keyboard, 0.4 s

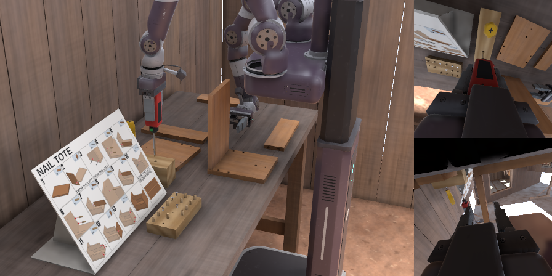R 85 818 1854, -36 1 -93, 93 2 -36, 49. L -164 668 1616, -1 100 0, 32 0 95, 46. Base. Camera 1663, 0 42 91, 100 0 0

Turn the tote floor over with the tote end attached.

L> d1 f17 w1 x10
